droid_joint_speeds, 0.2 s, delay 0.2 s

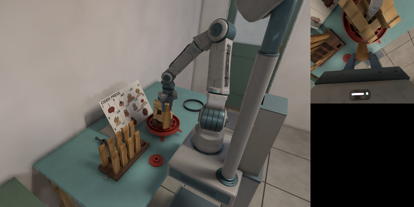R joints 78 22 62 136 -33 37 43, 366 -131 251, 0 1 -100, -56 -83 -1, 40. Torso joints 597. Base. Camera -82 738 894, 45 -72 -53, -85 -53 1

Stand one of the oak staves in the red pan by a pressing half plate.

[-0.18, 0.13, -0.23, -0.03, -0.18, -0.07, 0.12, 0.73, 0.000, 0.000, 0.000, 0.00]
